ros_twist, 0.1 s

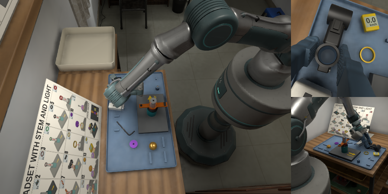R 659 154 33, 18 -51 -84, -95 -31 -1, 38. Camera 464 571 801, 8 -48 -88, -98 -22 3

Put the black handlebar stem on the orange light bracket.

twist: {linear: {x: 0.000, y: -0.002, z: 0.030}, angular: {x: 0.00, y: 0.00, z: 0.00}}
gripper: {position: 0.029}
